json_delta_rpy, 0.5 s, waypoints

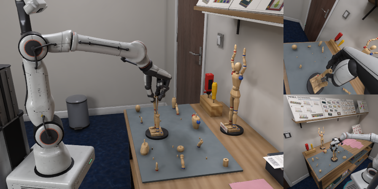R 480 321 208, 0 1 -100, 63 77 1, 15, tips 22 46 177, 34 82 178, 9 82 178, -14 61 79, -31 59 72. Camera 626 -925 697, -16 92 -35, 99 16 -3

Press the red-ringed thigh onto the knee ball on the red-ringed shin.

{"arm": {"position": {"x": 0.3, "y": 0.0, "z": -5.4}, "grip": 0.00, "thumb": {"thumb_x": 1.0, "thumb_y": 21.1, "thumb_z": -7.1}, "index": {"index_x": -2.1, "index_y": -9.7, "index_z": -3.0}, "middle": {"middle_x": -0.6, "middle_y": -13.1, "middle_z": -6.2}, "ring": {"ring_x": -0.5, "ring_y": -0.2, "ring_z": 0.0}, "little": {"little_x": 0.8, "little_y": -0.6, "little_z": -0.3}}}
